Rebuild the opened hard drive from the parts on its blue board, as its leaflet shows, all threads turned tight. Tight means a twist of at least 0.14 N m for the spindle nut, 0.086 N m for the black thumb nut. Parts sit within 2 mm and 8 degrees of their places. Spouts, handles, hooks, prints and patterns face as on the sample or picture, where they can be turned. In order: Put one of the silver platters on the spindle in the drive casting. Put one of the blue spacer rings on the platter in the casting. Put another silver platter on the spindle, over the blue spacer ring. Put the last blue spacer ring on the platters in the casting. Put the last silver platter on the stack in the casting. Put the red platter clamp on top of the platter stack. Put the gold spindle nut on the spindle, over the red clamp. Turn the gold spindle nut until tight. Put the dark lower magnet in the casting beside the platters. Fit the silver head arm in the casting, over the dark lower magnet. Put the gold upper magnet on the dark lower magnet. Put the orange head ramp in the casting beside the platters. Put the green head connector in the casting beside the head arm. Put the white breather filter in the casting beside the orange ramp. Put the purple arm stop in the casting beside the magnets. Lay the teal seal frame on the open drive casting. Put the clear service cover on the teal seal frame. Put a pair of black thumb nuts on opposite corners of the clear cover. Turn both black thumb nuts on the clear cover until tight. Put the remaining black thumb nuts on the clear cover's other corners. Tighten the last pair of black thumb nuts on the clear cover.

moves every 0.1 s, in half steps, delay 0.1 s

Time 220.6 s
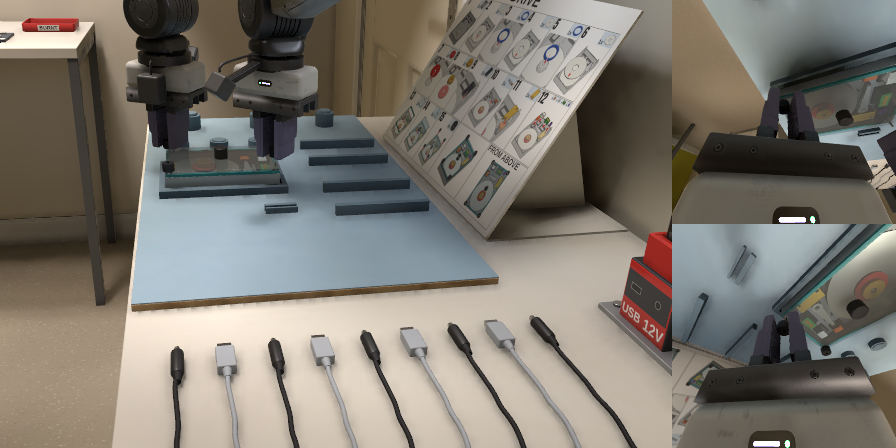C524 R483574469500600500406500535015e517491404 L445577486500600500595500469014e406462507

R499502502500494500500
R500500500
hold
hold
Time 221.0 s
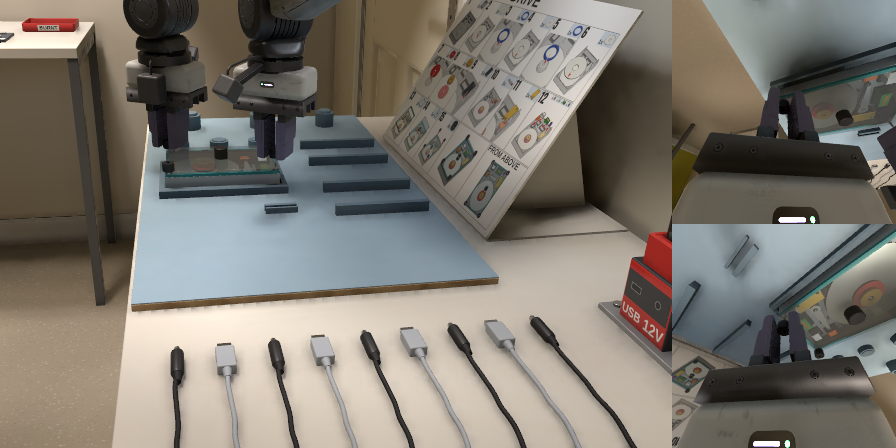C524 R483574469500600500405500531015e517492404 L445577486500600500595500469014e406462507

R501504498
R501510498
R500512500
R500510500
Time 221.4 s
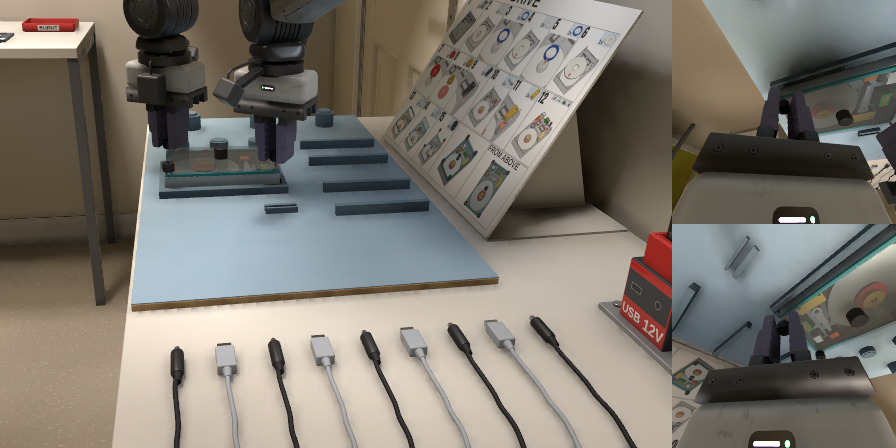C524 R483576469500600500405500531015e516492405 L445577486500600500595500469014e406462507

R500508500
R500508500
hold
R501502498
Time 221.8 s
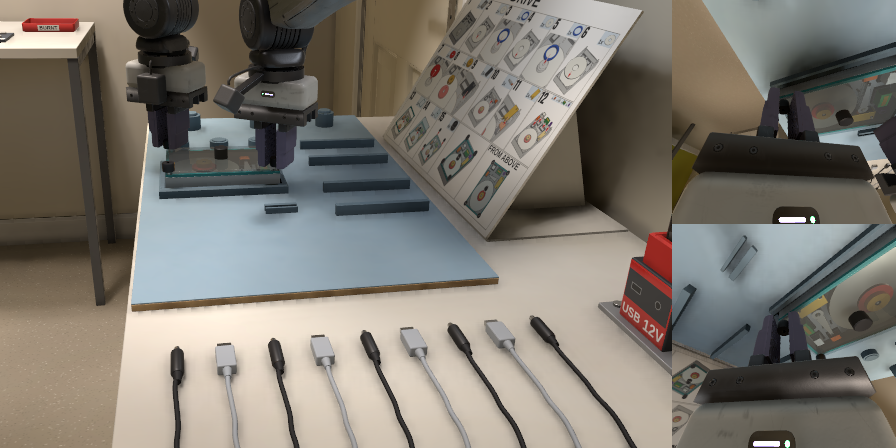C524 R483577469500600500405500531015e516492405 L445577486500600500595500469014e406462507

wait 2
R500502500500544500500 L502504499500542500500e506518542
R500502500500588500500 L504504499500586500500
R500502500500606500500 L503504497500604500500
R500502500500608500500 L503504497500606500500
